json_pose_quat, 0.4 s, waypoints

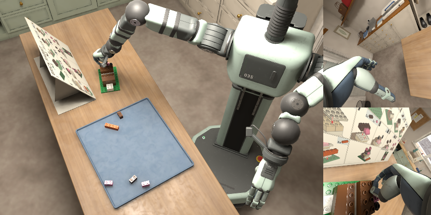R 119 -730 90, -1 0 -100, -15 -99 0, 0, tips 14 34 90, 16 42 90, 6 37 54, -8 35 48. L 571 93 390, 0 0 -100, -100 0 0, 81, tips 13 10 103, 18 -89 104, 3 -89 105, -11 -90 102. Base. Camera 996 -12 1280, -53 -23 -82, -41 91 0
{"right": {"position": [0.119, -0.730, 0.090], "rotation": [0.001, -0.997, 0.077, 0.005], "gripper": 0.000, "thumb": [0.014, 0.034, 0.090], "index": [0.016, 0.042, 0.090], "middle": [0.006, 0.037, 0.054], "ring": [-0.008, 0.035, 0.048]}, "left": {"position": [0.571, 0.093, 0.390], "rotation": [0.001, 0.707, -0.707, -0.001], "gripper": 0.081, "thumb": [0.013, 0.010, 0.103], "index": [0.018, -0.089, 0.104], "middle": [0.003, -0.089, 0.105], "ring": [-0.011, -0.090, 0.102]}, "base": [0.000, 0.000, 0.000]}

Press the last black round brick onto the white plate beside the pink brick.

{"right": {"position": [0.120, -0.730, 0.094], "rotation": [0.005, -0.997, 0.079, 0.004], "thumb": [0.018, 0.054, 0.076], "index": [0.021, 0.024, 0.076], "middle": [0.006, 0.037, 0.053], "ring": [-0.008, 0.036, 0.048]}, "left": {"position": [0.571, 0.091, 0.390]}}
